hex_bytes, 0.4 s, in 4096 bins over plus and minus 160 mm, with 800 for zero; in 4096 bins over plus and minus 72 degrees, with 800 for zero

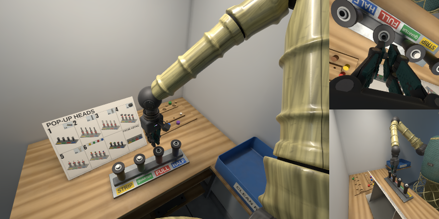R -51 522 426, 0 100 0, -78 0 -62, 10. Base. Camera 711, 0 63 78, 100 0 0

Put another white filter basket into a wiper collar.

82E7F2814800800800FFF800800800
